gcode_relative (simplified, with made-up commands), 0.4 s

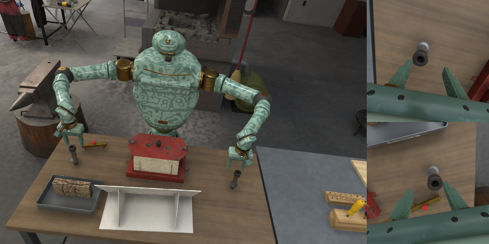R 450 -419 160, 0 1 -100, 0 -100 -1, 62. L 488 406 160, 0 0 -100, 0 -100 0, 62. Base. Camera 1342 89 1108, -78 2 -63, -6 99 10

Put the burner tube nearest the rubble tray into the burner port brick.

T1 G91 G1 X1.0 Y-12.0 Z-4.2
T2 G91 G1 X5.7 Y12.1 Z-4.6 A0.0 B0.0 C0.0 S62.4
